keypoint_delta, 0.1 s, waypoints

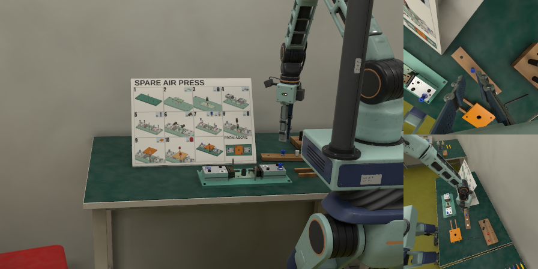R 302 552 1623, 0 100 -1, 43 1 90, 28. Base. Camera 649, 1 33 95, 100 -3 0

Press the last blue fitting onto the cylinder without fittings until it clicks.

R500512505500500502500500502 B500500500
